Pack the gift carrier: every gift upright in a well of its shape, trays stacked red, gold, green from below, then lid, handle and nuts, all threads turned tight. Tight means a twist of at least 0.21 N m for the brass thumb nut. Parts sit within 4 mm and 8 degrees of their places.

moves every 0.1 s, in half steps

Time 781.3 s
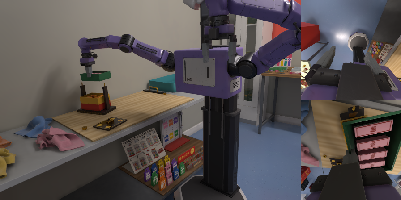C516 R385559629500600500545500589004e461507592 L559528461500600500431500572094e637501453

R463540462
R472570473
R485592488
R497598495e485540476
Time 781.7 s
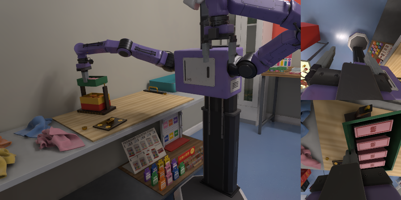C516 R380568624500600500545500589004e458513592 L559528461500600500431500572094e637501453

R502594499e487540475
R503578501e489538479
R503566501
R503550501
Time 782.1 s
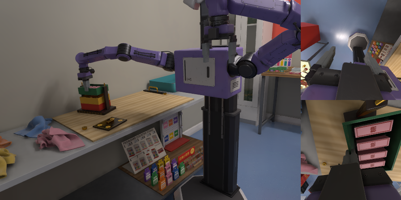C516 R380583624500600500545500589004e456519589 L559528461500600500431500572094e637501453

R503536501
R503520501
hold
hold
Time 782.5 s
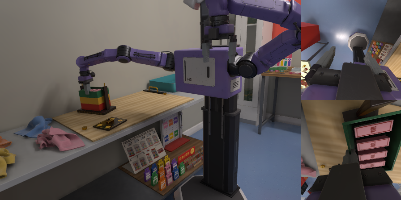C516 R380587624500600500545500589004e455521588 L559528461500600500431500572094e637501453

hold
hold
R500498500
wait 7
R500500500500500500510
R500500500500500500509
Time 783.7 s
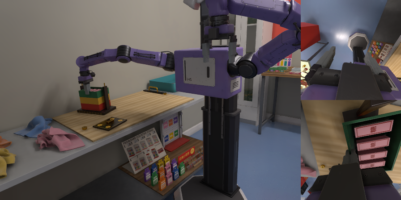C516 R380587624500600500546500589009e455521588 L559528461500600500431500572094e637501453

hold
hold
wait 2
R503476501
R505454497500498500500
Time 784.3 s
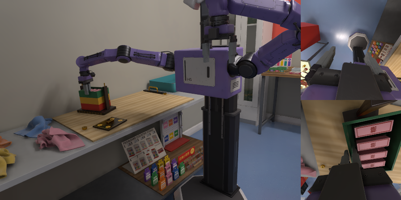C516 R380587624500600500546500589013e455521588 L559528461500600500431500572094e637501453

R516438481500484500500
R531438459500468500500
R551456431500452500500e539446415
R567474410500444500500e551452391
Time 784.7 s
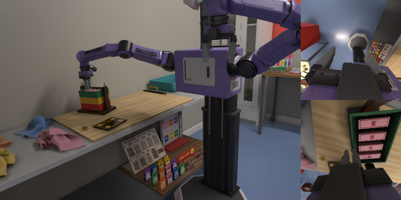C516 R384578619500600500533500595013e459513582 L559527461500600500431500572094e637501453

R577492396501440497500e561460382
R581498391501438497529e569464387
R583502390501438497500e576468394
R584506392499436498500e581476403
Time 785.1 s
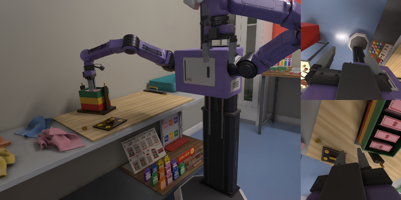C516 R397576601500600500499500600042e470506563 L559528461500600500431500572094e637501453

R584516392499436498500e581484410
R580528394499438498500e581494417
R576546399501438497500e574504426
R571564405501438497500
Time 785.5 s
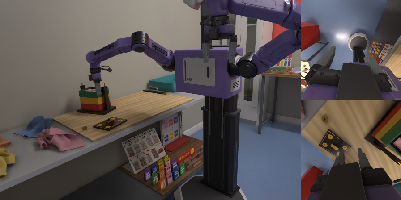C516 R410580584499600500464500593042e484505549 L559528461500600500431500572094e637501453

R564582413499438498500e554506455
R559592424499438498500e540492478
R552598432499440498500e524480497
R547594438500444500500e511476510
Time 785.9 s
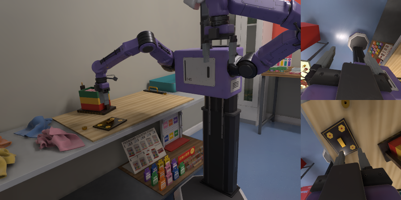C516 R420594571500600500434500575042e491505543 L559528461500600500431500572094e637501453

R538582448500452500500e501480513
R531564459500462500500e497484514
R519540474500476500500
hold
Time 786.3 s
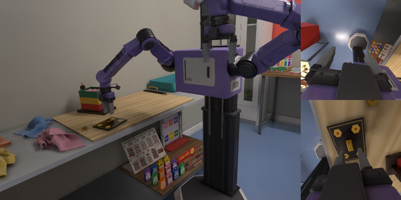C516 R426606563500600500418500557042e491502545 L559528461500600500431500572094e637501453

hold
hold
hold
R499518498e486500508
R497536499e474504516
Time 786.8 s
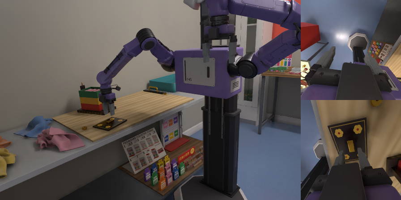C516 R426607563500600500417500556042e491502545 L559528461500600500431500572094e637501453

R497554499
R497562499
R497558499
R499548498
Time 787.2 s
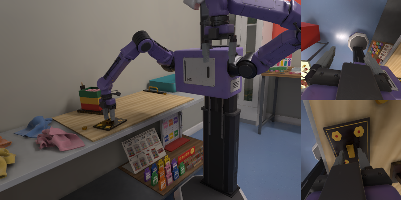C516 R426617563500600500417500556042e485505547 L559528461500600500431500572094e637501453

R500530500
hold
hold
hold
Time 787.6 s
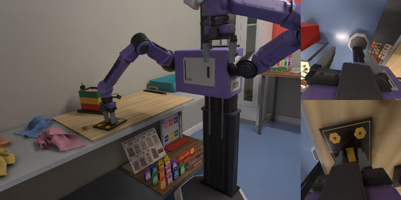C516 R426621563500600500417500556042e484507547 L559528461500600500431500572094e637501453

hold
R500502500500500500460
R500502500500500500460
R500502500500500500460
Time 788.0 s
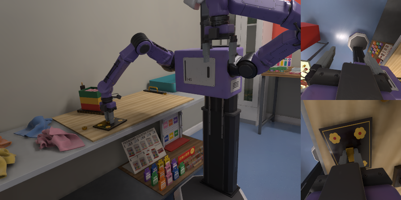C516 R426621563500600500417500556021e484507547 L559528461500600500431500572094e637501453

R500502500500500500490
R500502500500500500490
R500502500500500500490
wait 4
R500474500
R501442502e525472499
R496402505500510500500e540452501
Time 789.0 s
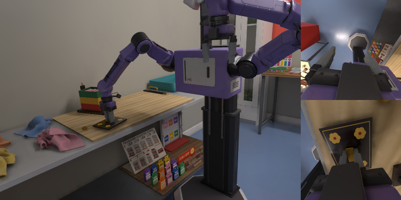C516 R425618563500600500417500556021e485505547 L559528461500600500431500572094e637501453

R494378513500522500500e543438516
R484366527500538500500e533434531
R473364540500552500500
R466366552499560498500
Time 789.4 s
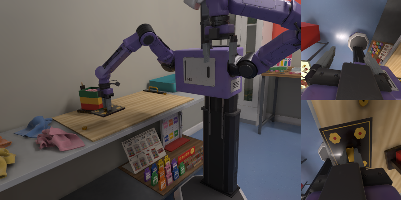C516 R424597566500600500428500569021e491495551 L559528461500600500431500572094e637501453

R462368556499564498500
R459372563500564500500e502470534
R456378569502564499500e492478536
R447392582502564499500e474488542
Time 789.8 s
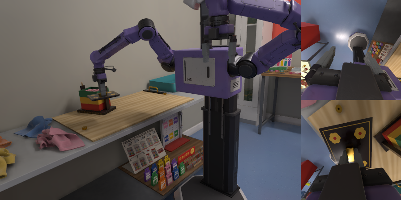C516 R417576576500600500457500590021e492489557 L559528461500600500431500572094e637501453

R437410593500564500500e455494553
R430438607500564500500e439504561
R423460615501564502500e427516568
R420480622501564502500e420528575
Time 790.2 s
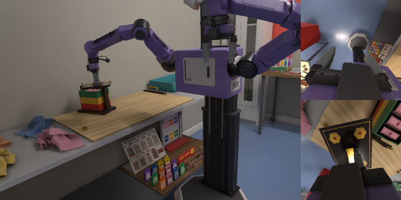C516 R406564592501600500493501600021e483489566 L559528461500600500431500572094e637501453

R418490623501562502500e417538582
R421498619501562502500e420546587
R425500614501558502500e427552592
R436502598501550502500e440552586
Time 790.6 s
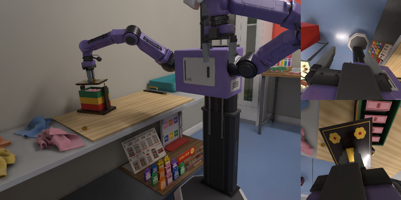C516 R393562612501600500528500596021e469496581 L559528461500600500431500572094e638501453

R448500579501540502500e454546573
R468500548501526502500
R483498522
hold
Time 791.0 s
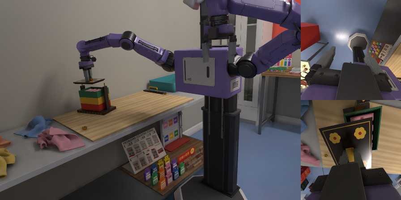C516 R386563622501600500545500589021e463502590 L559527461500600500431500572094e637501453

hold
hold
hold
R504500521
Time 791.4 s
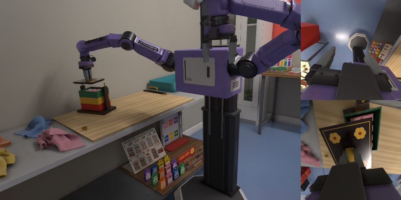C516 R386563622500600500545500589021e463502590 L559528461500600500431500572094e637501453

R505500546
R508506575
R510516588
R509542572
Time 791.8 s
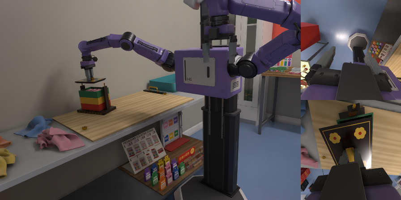C516 R387564631501600500545500589021e462503596 L559528461500600500431500572094e637501453

R505566546
R502576518
R500572504501500502500
R502556499e490520487
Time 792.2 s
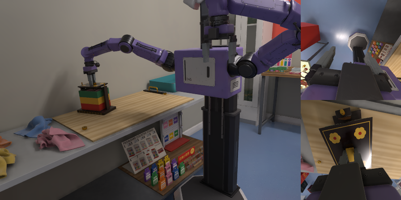C516 R387575637500600500545500589021e460507598 L559528461500600500431500572094e637501453

R503542501e491518489
R503524501
hold
hold
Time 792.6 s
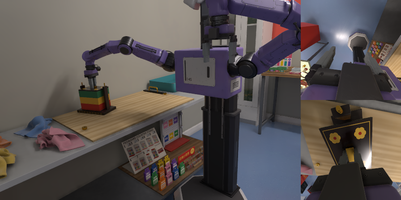C516 R387580638500600500546500589022e459509597 L559527461500600500431500572094e637501453

hold
hold
R500500500
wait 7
R500498500500500500510
R500500500500500500509
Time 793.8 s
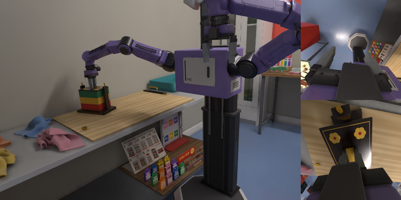C516 R387580638500600500545500589032e459509597 L559528461500600500431500572094e637501453

hold
hold
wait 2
R500474500
R502454503
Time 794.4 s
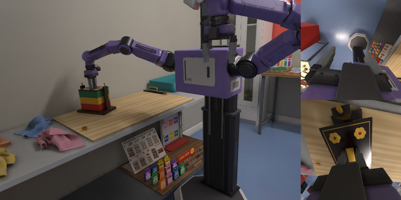C516 R387580638500600500545500589030e459509597 L559528461500600500431500572094e637501453

R514450534500504500500
R530466571500508500500
R545498604500512500500
R554524617500512500500e503504550
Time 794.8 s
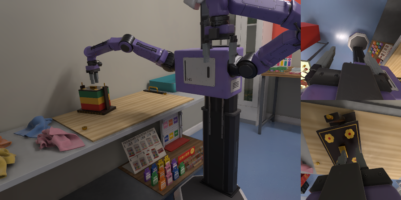C516 R391573646500600500548500588030e461506602 L559528460500600500431500572094e637501453

R568544618499512498500e502508541
R579550609500512500504
R593550598500514500500
R603548587500514500500
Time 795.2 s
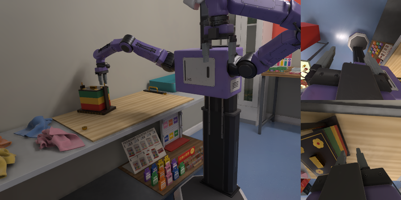C516 R402581665500600499555501584034e462506608 L559528461500600500431500572094e637501453

R612550579502514499500
R617550571502514499500e508490514
R621552567502514499500e507492512
R623550563502514499500e507496519
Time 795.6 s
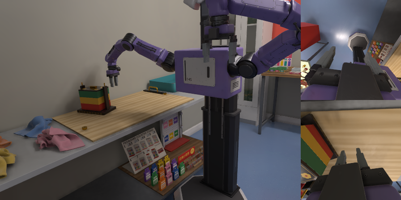C516 R421589677500600499561501579034e463504611 L559528461500600500431500572094e637501453

R624550560502512499500e507500526
R624550560500512500500e509502534
R620548558500512500500e508508540
R613546555500512500500
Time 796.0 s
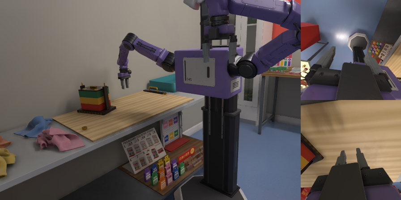C516 R441597688500600500567501575034e465504617 L559528461500600500431500572094e637501453

R598540548502512499500
R577532537
R550520523502506499500
hold
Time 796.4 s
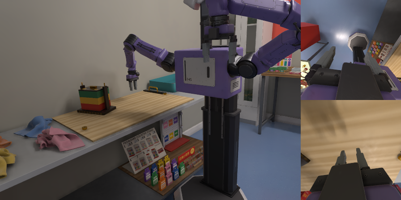C516 R455603694500600500570500571034e466506623 L559528461500600500431500572094e637501453

hold
hold
hold
B497500500
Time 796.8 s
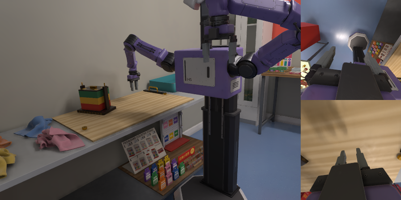C516 R456604695500600500571500570034e466506623 L559528461500600500431500572094e637501453

B488500500
B475500500
B461500500
R506500506498500501500 B450500500
